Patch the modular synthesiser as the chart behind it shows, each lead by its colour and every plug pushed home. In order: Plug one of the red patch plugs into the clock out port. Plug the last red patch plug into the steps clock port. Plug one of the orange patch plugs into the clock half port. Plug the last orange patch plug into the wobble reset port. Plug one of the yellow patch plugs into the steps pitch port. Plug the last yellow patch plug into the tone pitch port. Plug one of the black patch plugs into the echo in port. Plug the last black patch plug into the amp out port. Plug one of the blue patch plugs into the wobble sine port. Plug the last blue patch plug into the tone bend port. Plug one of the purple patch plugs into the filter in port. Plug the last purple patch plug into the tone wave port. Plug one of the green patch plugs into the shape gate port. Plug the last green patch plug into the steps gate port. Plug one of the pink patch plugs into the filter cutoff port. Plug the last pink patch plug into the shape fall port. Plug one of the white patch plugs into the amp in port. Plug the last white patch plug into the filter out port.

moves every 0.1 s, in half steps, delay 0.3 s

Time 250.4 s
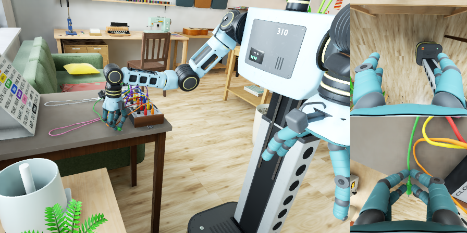C527 R447621460498600501559501581000t518495631i519509631m481512630r481490630e519573488 L558557322500600500457500590112t519566631i519434631m481434631r481566631e633517317

R501476501
R503450503502496504500
R507422507509484517500
R515406511520468532500e516512542
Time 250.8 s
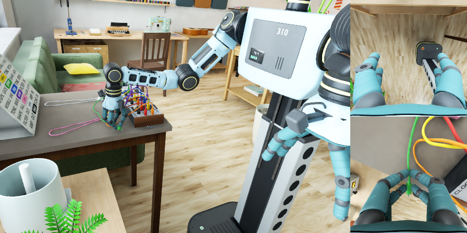C527 R446621460498600501559500581000t518495631i519509631m481512630r481490630e518573488 L558558322500600500457500590112t519566631i519434631m481434631r481566631e633517317

R523404516524456544500
R529410519526450551500
R533420520523448554500
R533426523519450556500
